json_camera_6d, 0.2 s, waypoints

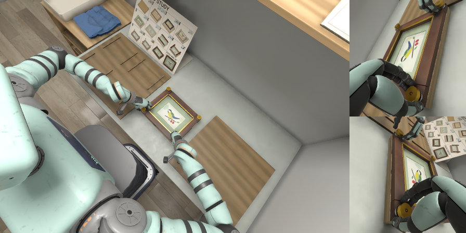R -2 125 829, -7 36 93, -18 -92 35, 27, tips 13 19 105, 20 59 105, 5 59 105. L -166 -38 873, -9 36 93, -99 9 -13, 27, tips 12 -19 104, 20 -59 106, 5 -59 106. Base. Camera 871, 8 -35 -93
{"right": {"position": [-0.002, 0.125, 0.829], "rotation": [-0.981, 0.142, -0.131, -0.180, -0.921, 0.346], "gripper": 0.027, "thumb": [0.013, 0.019, 0.105], "index": [0.020, 0.059, 0.105], "middle": [0.005, 0.059, 0.105]}, "left": {"position": [-0.166, -0.038, 0.873], "rotation": [0.132, 0.928, -0.349, -0.987, 0.091, -0.133], "gripper": 0.027, "thumb": [0.012, -0.019, 0.104], "index": [0.020, -0.059, 0.106], "middle": [0.005, -0.059, 0.106]}, "base": [0.000, 0.000, 0.000]}

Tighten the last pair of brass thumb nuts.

{"right": {"position": [0.001, 0.124, 0.828], "rotation": [-0.828, 0.496, -0.262, -0.555, -0.791, 0.256], "gripper": 0.027, "thumb": [0.013, 0.020, 0.105], "index": [0.020, 0.060, 0.105], "middle": [0.006, 0.060, 0.105]}, "left": {"position": [-0.165, -0.038, 0.874], "rotation": [0.522, 0.813, -0.259, -0.849, 0.464, -0.255], "gripper": 0.027, "thumb": [0.013, -0.018, 0.104], "index": [0.020, -0.059, 0.106], "middle": [0.005, -0.059, 0.106]}, "base": [0.000, 0.000, 0.000]}
